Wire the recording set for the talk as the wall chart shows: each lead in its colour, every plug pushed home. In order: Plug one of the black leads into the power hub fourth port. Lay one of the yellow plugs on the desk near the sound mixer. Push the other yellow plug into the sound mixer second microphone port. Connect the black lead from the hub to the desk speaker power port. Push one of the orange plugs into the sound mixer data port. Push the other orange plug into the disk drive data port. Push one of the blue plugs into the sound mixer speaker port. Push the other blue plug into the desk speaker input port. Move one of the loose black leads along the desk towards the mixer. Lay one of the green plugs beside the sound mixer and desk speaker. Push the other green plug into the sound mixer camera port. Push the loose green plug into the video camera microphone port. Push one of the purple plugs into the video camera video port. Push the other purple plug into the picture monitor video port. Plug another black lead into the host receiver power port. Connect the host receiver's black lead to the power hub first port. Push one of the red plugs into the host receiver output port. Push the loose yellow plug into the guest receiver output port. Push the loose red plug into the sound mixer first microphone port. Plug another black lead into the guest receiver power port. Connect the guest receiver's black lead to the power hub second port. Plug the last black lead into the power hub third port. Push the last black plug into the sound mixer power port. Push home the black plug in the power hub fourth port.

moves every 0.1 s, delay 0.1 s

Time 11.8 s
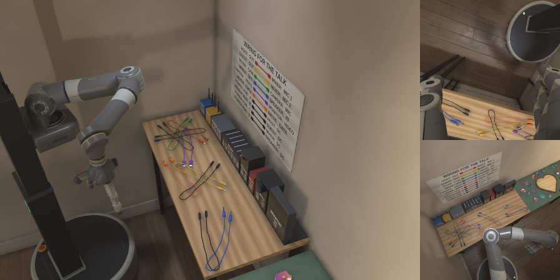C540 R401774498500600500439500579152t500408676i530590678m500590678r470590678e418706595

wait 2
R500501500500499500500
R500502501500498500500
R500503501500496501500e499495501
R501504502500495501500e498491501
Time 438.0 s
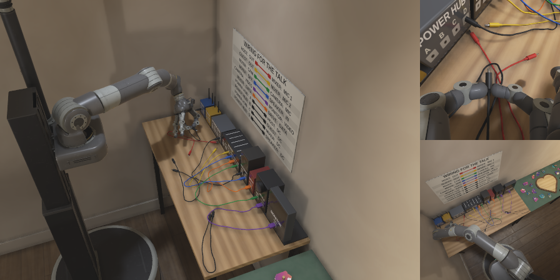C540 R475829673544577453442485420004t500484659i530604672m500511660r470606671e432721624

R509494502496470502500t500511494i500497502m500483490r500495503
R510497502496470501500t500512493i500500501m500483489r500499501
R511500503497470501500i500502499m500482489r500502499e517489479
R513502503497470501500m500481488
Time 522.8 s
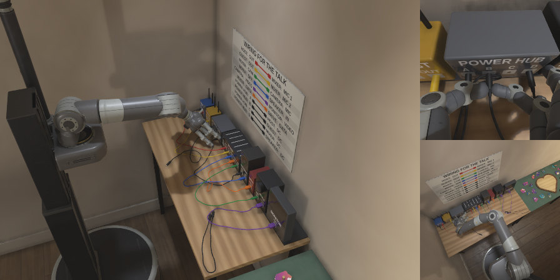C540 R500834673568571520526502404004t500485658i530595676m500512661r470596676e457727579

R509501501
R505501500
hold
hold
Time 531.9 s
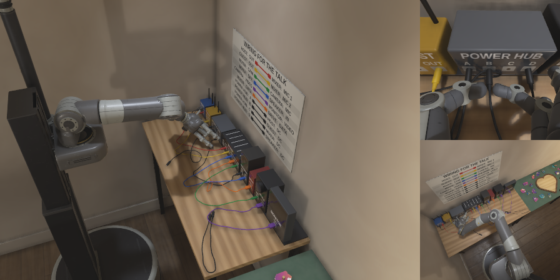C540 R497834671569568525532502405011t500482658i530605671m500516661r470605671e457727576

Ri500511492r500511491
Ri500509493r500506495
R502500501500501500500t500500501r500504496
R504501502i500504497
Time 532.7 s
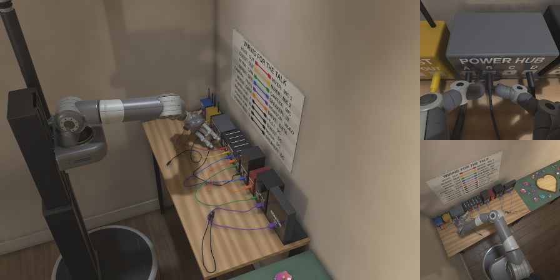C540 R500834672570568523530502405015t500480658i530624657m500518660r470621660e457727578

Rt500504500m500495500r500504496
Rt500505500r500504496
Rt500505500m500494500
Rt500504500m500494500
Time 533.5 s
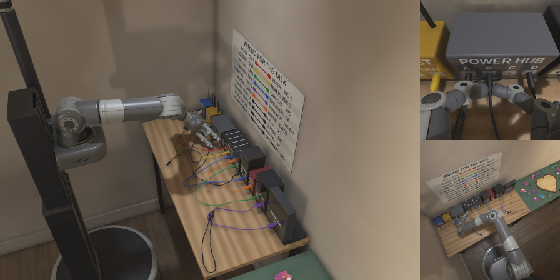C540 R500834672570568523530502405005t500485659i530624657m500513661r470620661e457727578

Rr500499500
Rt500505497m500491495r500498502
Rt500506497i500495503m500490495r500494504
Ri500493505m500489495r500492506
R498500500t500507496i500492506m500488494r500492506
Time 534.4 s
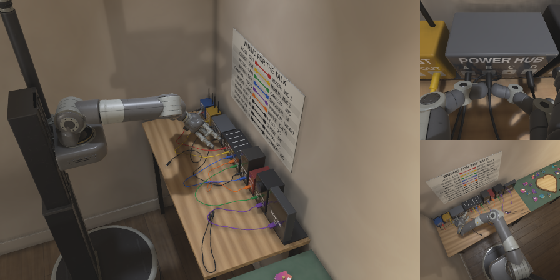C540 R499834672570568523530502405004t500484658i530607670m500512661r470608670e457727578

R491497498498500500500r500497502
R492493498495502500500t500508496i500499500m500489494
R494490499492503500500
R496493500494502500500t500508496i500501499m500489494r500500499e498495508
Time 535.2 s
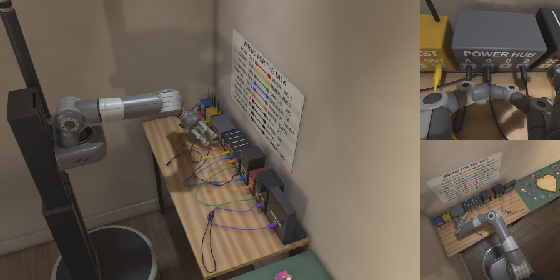C540 R495831671570570515528493404000t500489657i530604671m500506658r470604672e456724581

Rt500506496i500491504m500491494r500491504
R502495498499503503500t500503497i500495503m500494496r500495503
R505487495497507508500t500500499i500508495m500500499r500508495
R509486494496509511500t500490501i500518489m500512501r500516490
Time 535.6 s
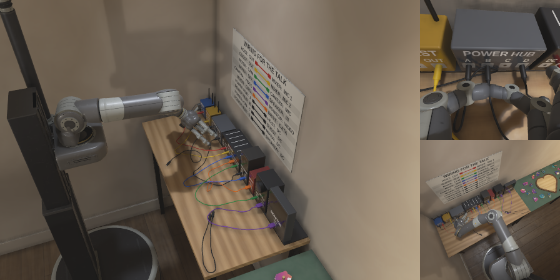C540 R495831670569571514526493404000t500488657i530599674m500506658r470599674e456723581

R513491495496510512500t500480501i500521486m500523502r500520486
R511497497497507509500t500474502i500516488m500529503r500515489
R505499500499503504500t500480503i500509493m500521503r500510492
R500500500r500505496
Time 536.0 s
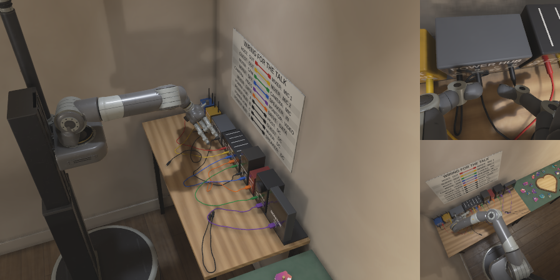C540 R499827668558581501514491401039t500468658i530622659m500531661r470621660e456719583

hold
hold
R498498500
R487489502501500500500t500501500m500499500
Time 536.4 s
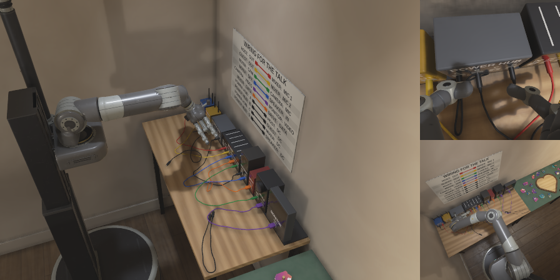C540 R499827668558582501514491401053t500461660i530624657m500537662r470625657e456719583

R478482505t500501500e500488497
R484486504501500500500e500493498
R495496501t500501500e500498499
Re500500500
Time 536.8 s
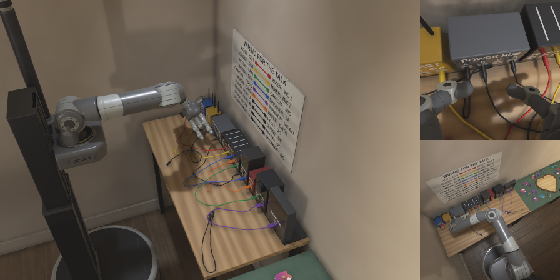C540 R492821669558581503514493401052t500461660i530624657m500536662r470625657e456716582

hold
hold
Rt500493506m500506506
Rt500479515m500523515
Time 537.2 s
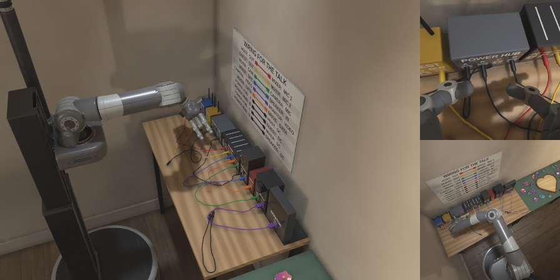C540 R493821669558582502514493401051t500462660i530624657m500536662r470625657e456716582

Rt500459517m500536516
Rt500458510m500540509
Rt500471503m500526503
Rt500486499m500517499
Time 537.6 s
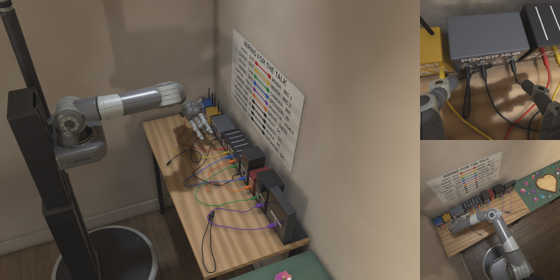C540 R493821669558582502514493401124t500426678i530624657m500573679r470625657e456716582

Rt500491498m500508499
hold
Rt500500499m500496500
Rt500510499m500488500
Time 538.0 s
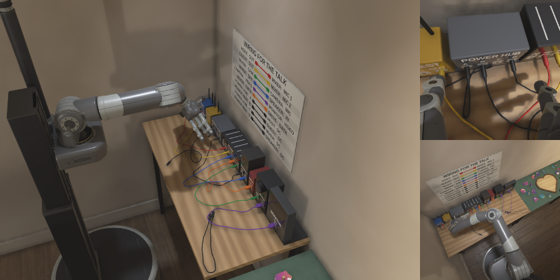C540 R493821669558582502514493401152t500409677i530624657m500590678r470625657e456716582

Rt500511499
Rt500510499m500490499
Rt500508499m500490499
Rt500507500m500489500
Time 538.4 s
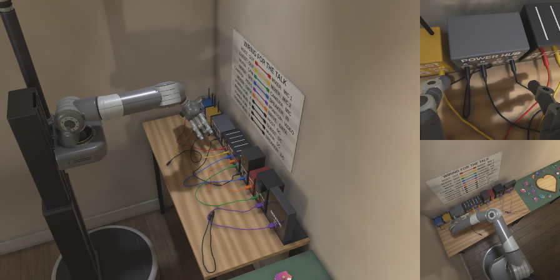C540 R493821669558582502514493401134t500420676i530624657m500577678r470625657e456716582

Rt500507500m500488500
Rt500507500m500488500
Rt500507500m500488500
Rt500508500m500488500
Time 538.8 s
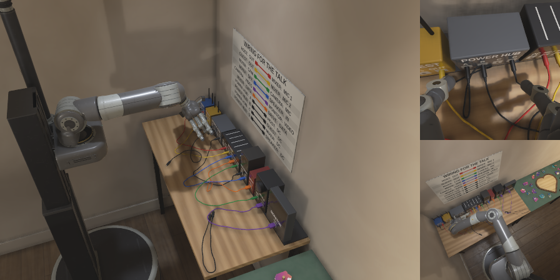C540 R493821669558582502514493401108t500429676i530624657m500561678r470625657e456716582

Rt500508500m500488500
Rt500509500m500488500
Rt500509500m500488500
Rt500510500m500488500
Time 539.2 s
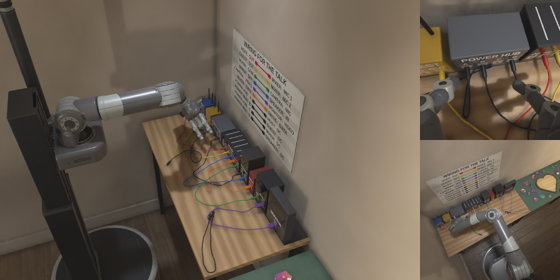C540 R493821669558582502514493401085t500438676i530624657m500546678r470625657e456716582

Rt500510500m500488500
Rt500509500m500488500
Rt500511500m500488500
Rt500511500m500488500
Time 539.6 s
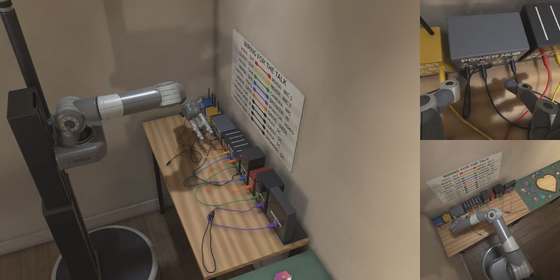C540 R493821669558582502514493401063t500447676i530624657m500534678r470625657e456716582

Rt500512500m500488500
Rt500512500m500495500
Rt500513500m500495500
Rt500513500
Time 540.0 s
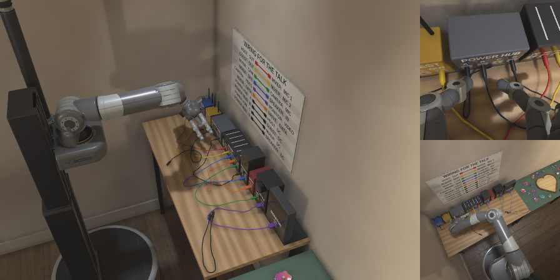C540 R493821669558582502514493401038t500460676i530624657m500521678r470625657e456716582

Rt500513500
Rt500503499m500498499
Rt500507498i500497502m500489496r500497503
Rt500505500i500501500m500501500r500500499
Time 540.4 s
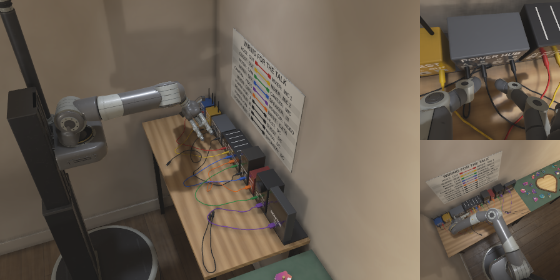C540 R493821669558582502514493401022t500473676i530624657m500518678r470625657e456716582

Rm500503501
Rt500504501r500501499
Rt500506498i500498502m500491497r500501499
Rt500502500i500500501m500501501r500503497
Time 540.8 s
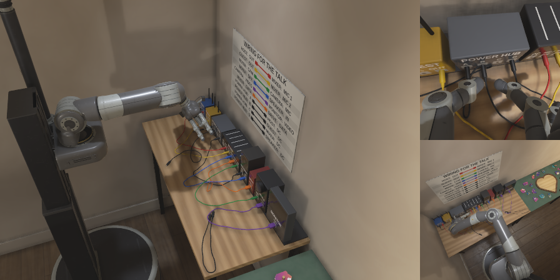C540 R493821669558582502514493401016t500478676i530625657m500518678r470621660e456716582

R501501500m500502501r500505496
R506506503501500500500r500505496
R511511506502500501500
R514513507502500501500i500501499r500501499
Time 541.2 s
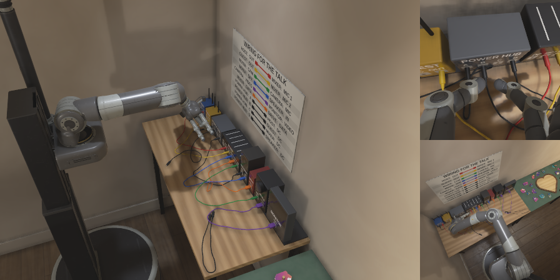C540 R494823670558582503514494401015t500480676i530624658m500517678r470625657e456718583

R513512506502500500500
R508507503
Rr500502498
hold
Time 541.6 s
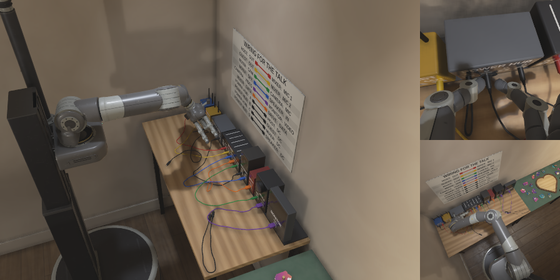C540 R499828673557582504514496401015t500480676i530623658m500518678r470623658e456721584

hold
hold
R498499502502496495500t500496500m500504500
R497499504504493490500t500488500m500512500
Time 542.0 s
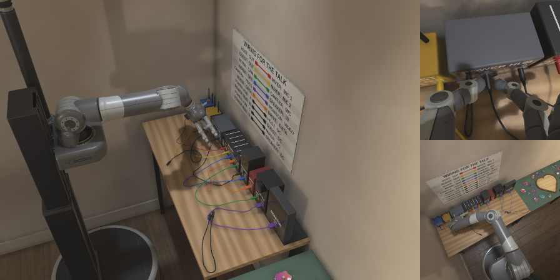C540 R499827673558581506515496401015t500480676i530623658m500518678r470623659e456721584

R497501506505491488500t500482500m500518500e502505493
R499503507506490487500
R501506507506491487500
R502507507506492489500
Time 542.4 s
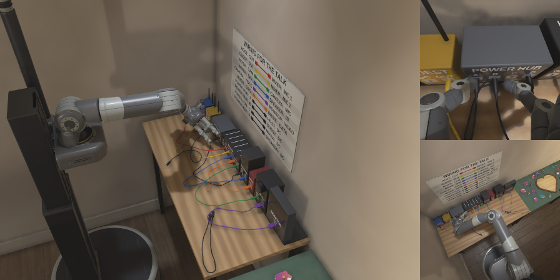C540 R499828676571567522529500404049t500463676i530623658m500535678r470623659e456724581

R501505505504495494500
hold
hold
hold
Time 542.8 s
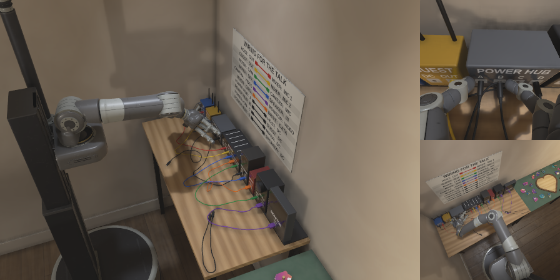C540 R499829678574562527534502406052t500462676i530623658m500536678r470623659e456727581

R501505500
R503509500
R502510500
R502509500
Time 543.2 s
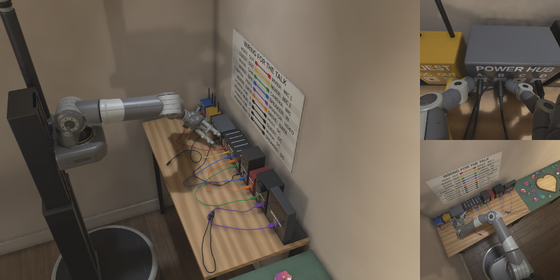C540 R499832678574562527533502406051t500461676i530623658m500536678r470623659e456728581

R502509500
R502508500
R502507500
R502506500m500502501r500503497
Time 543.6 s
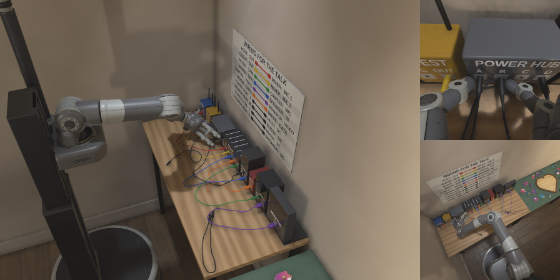C540 R499835678574562527533502406051t500461676i530623658m500535678r470623659e456730582

R502505500e500506498
Rr500504496
Rm500503501
Rr500505495
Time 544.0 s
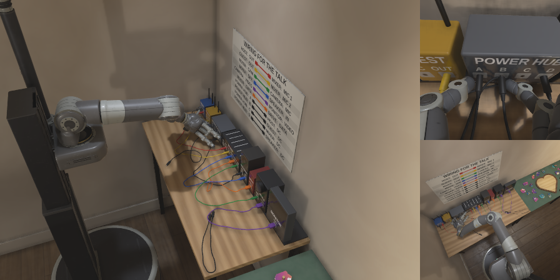C540 R499836678574562527533501406051t500461676i530623658m500535678r470624658e456732582

R502500500r500505495
R501493499m500503501r500505495
R500486499r500504495
R499481499m500502501r500502497
R498482498500500501500t500505500m500496500r500499500
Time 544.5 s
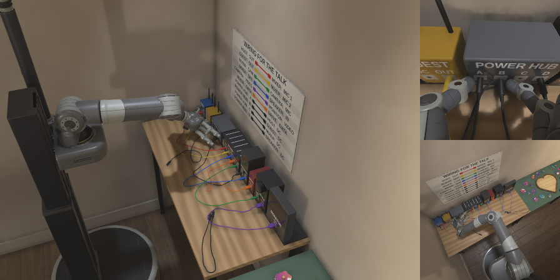C540 R499832678574562527533502406053t500461676i530623658m500538678r470625657e456730581

R498487494499504508500t500512500m500487500
R498492490499508516500t500512500m500487500e503484490
R501496489499509519500t500513500m500487500
R504500491500508519500t500504499i500501499m500494498r500505496
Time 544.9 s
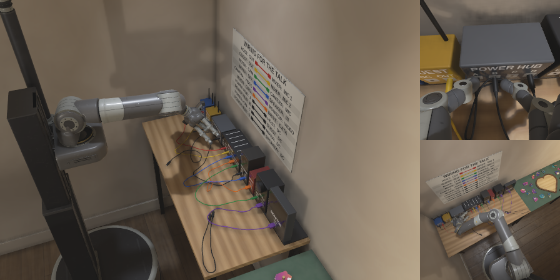C540 R498828674565573521525506403032t500471676i530623658m500527679r470620661e457723578

R504500496500505512500t500512496i500498501m500481493r500502498
Rt500502499i500501499m500496499r500505496
R499500500500500501500t500511497i500500499m500485495r500502498
Rt500499502i500505495m500505503r500505495
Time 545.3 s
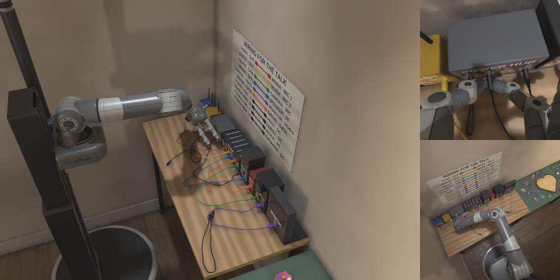C540 R499828672555581517519508402012t500480674i530620661m500514675r470620661e458720576

Rt500504499i500504497m500494498r500503497
Rt500512496i500501499m500483493r500499500
Rt500496501i500505496m500507502r500503497
R501502500m500513505r500503497
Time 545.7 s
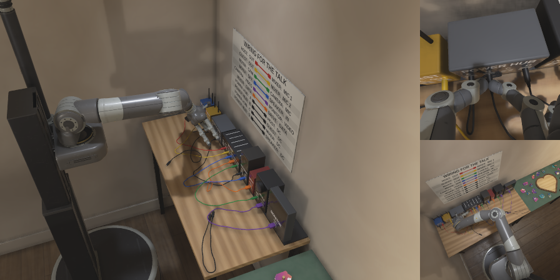C540 R499828672555582518519509402000t500486673i530621660m500506673r470617664e458720576

R502504500r500505496
Ri500502498
R500501500t500498501r500505496
Rr500505495
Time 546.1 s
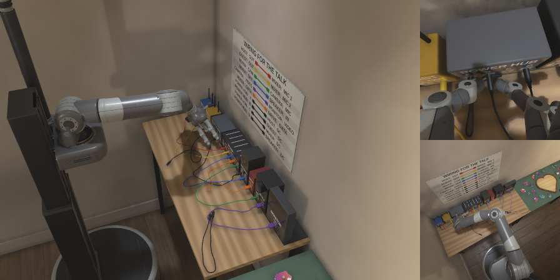C540 R499829673555582518519509402018t500478676i530625657m500520678r470621660e458721576

Rr500504496
Rr500504496
hold
R500501500
R502505499
R503509499r500505496
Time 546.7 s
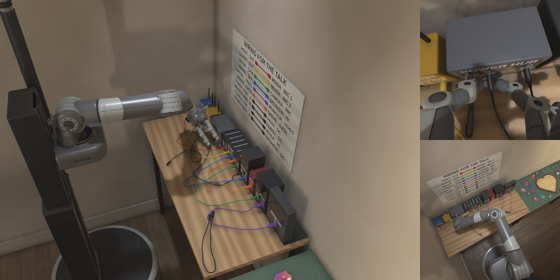C540 R499830673555582518519509402019t500477676i530625657m500520678r470621660e458721576

R503509499
R501507500r500503497
R499504500
R499502500
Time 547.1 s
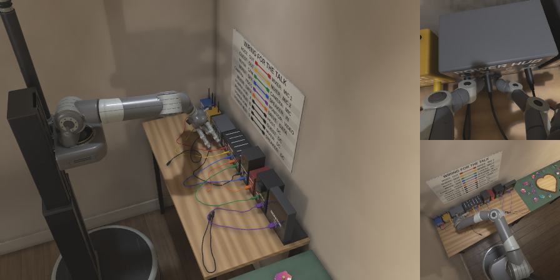C540 R500833672555582518519509402019t500478676i530625657m500520678r470625657e457723577

hold
Rt500504500m500496500
Rt500505500m500495500
Rt500505500m500495500
Rt500505500m500495500
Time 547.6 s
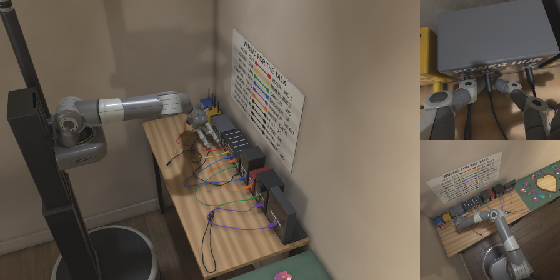C540 R500834672555582518519509402014t500480676i530625657m500517678r470625657e457724577

Rt500500499m500495500
Rt500502499m500498499
Rt500513495i500496503m500483492r500496503
Rt500523490i500493506m500469483r500493506
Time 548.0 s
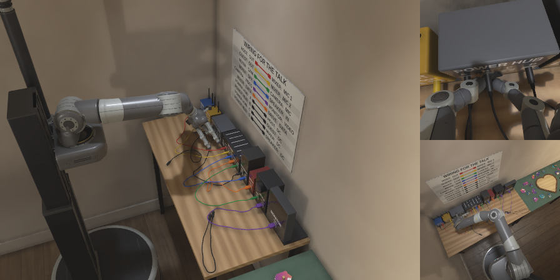C540 R500834672555582518519509402010t500481676i530625657m500513678r470625657e457724577

Rt500529486i500493506m500461476r500493506
R500500500i500492506r500492506
R500500501i500492506m500462477r500492506
Ri500492506r500492506
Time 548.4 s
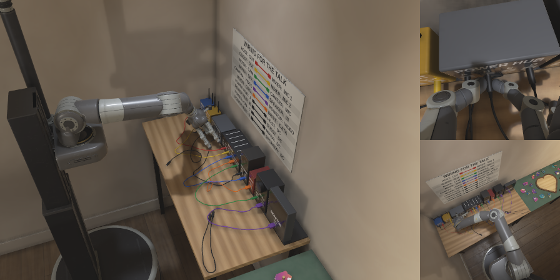C540 R500834673555582518519509402005t500484676i530614665m500512677r470614665e457724577

Ri500492505r500492505
Ri500492505r500492505
Ri500492505r500492505
Ri500492505r500492505
